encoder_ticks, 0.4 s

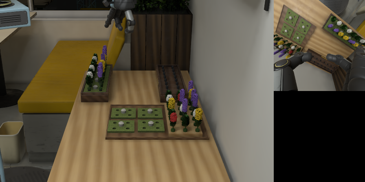R joints 27 29 7 120 -7 31 -105, 575 -200 351, 0 0 -100, 0 100 0, 41, tips 0 -33 158, 30 119 162, 0 31 160, -30 119 162. Torso joints 749. Base. Camera -223 -1707 780, 46 80 -39, 87 -50 0
2359,2384,2131,3417,1968,2396,855,41,0,-33,158,30,119,162,0,31,160,-30,119,162,749,0,0,2048

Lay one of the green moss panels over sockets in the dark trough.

2382,2406,2121,3404,1970,2386,851,30,0,-27,158,30,124,156,0,26,160,-30,124,156,749,0,0,2048
